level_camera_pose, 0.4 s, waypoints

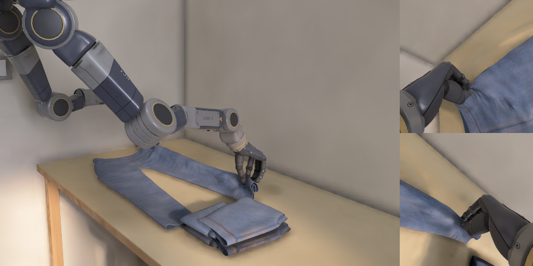R 153 478 1313, 0 100 0, 80 0 60, 0, tips 15 34 124, 21 48 125, 3 45 125, -12 47 121, -28 49 109. L -170 478 1700, -1 100 0, -80 -1 -60, 0, tips 15 -32 123, 21 -47 124, 3 -45 124, -12 -47 122, -28 -49 110. Base. Camera 533, 0 24 97, 100 -1 0
R538620578500600500580500560000t500500500i500500500m500500500r500500500l500500500 L458620675499600500420499440000t500500500i500500500m500500500r500500500l500500500 B500500500

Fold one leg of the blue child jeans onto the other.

R534614575500600500580500560000t504533484i498480490m503493495 L455614673500600500420500440000t504469486i498518491m502507496r500499500 B500501500
